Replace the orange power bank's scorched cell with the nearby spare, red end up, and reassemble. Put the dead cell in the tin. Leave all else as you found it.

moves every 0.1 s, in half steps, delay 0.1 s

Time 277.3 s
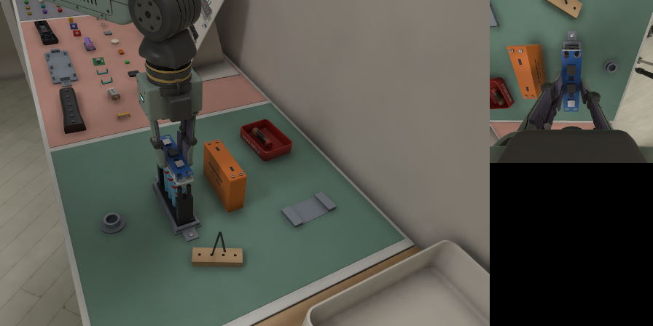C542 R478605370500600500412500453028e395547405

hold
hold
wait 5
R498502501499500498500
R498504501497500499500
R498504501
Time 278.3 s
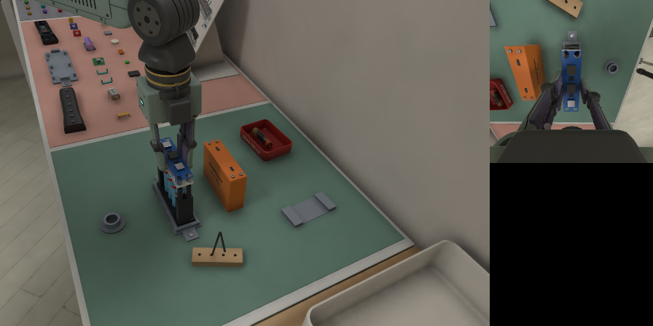C542 R478606370500600500412500453028e395548405

R500504500
R500508500
R500510500
R500508500
hold
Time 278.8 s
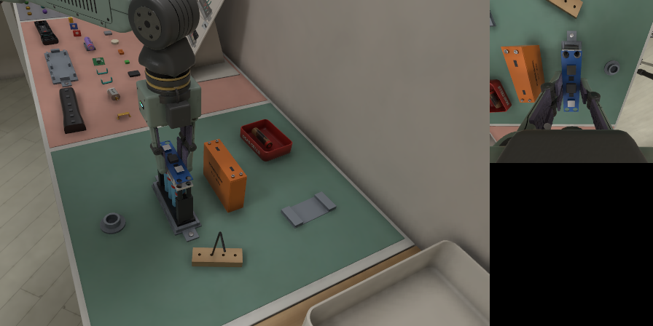C542 R478608370500600499412500453028e395549406

hold
hold
R500508500e504512503
R500518500e502514504
R500522500e502514504
R500520500e499508503
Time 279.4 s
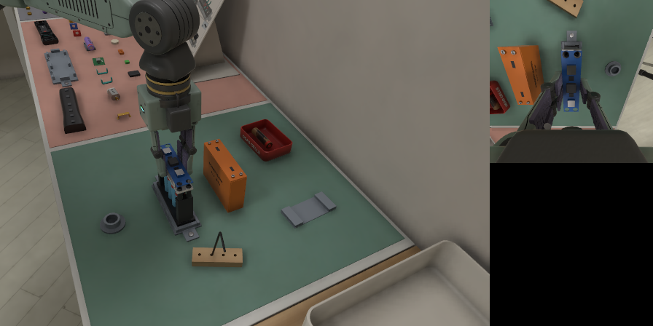C542 R478611370500600499412500453028e395551406

R498516501
R500512500
hold
hold
R500502500500500500512
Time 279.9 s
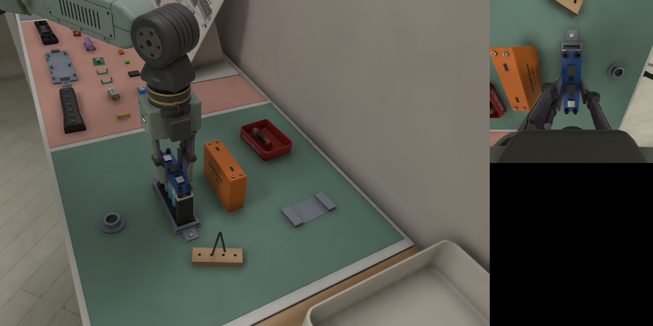C542 R478614370500600499412500453028e395552407

hold
hold
hold
hold
hold
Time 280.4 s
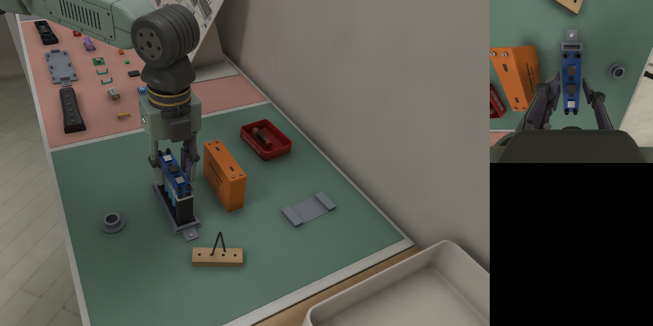C542 R478614370500600499412500453040e395552407

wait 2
R500480500
R501460502500500500512
R507450505
R518454509
R547466524
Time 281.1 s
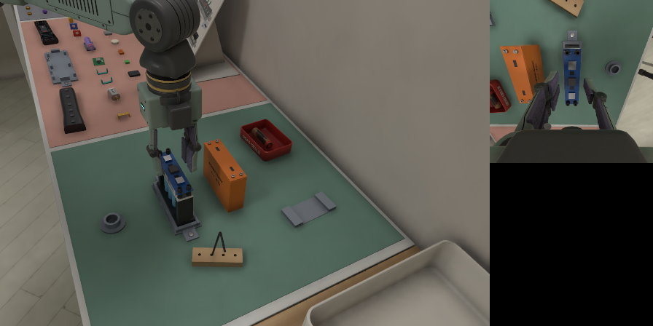C542 R479608370500600499412500453047e395549406

R574482538
R580506541
R574522538502500499500
R553526528
R536522518e530520497
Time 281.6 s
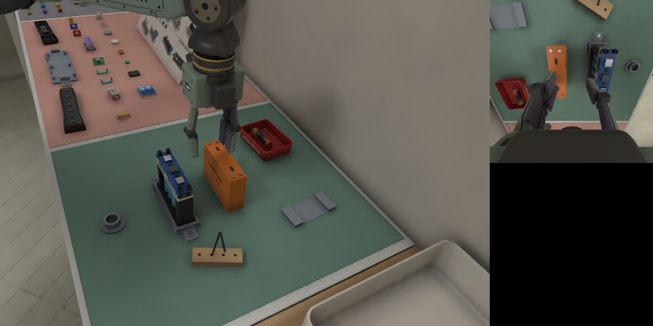C542 R495605379500600499412499453052e408549403

R518514509
R505506502
R500500500502500499500
hold
hold
